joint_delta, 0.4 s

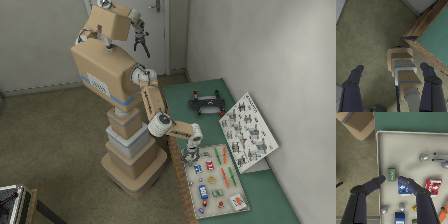R joints 96 132 -124 95 -61 -6 95, -22 -626 41, 0 0 -100, 74 -67 -1, 28, tips 0 -22 146, 0 22 147. L joints 125 12 -117 100 -65 30 -94, 383 144 280, 0 0 -100, 0 -100 0, 126, tips 0 75 146, 0 -74 147. Torso joints 616. Base. Camera -632 -974 1293, 50 43 -75, 64 -77 -1

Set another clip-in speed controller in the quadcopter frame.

R521493453478535497453492t500506500i500495500 B500500500
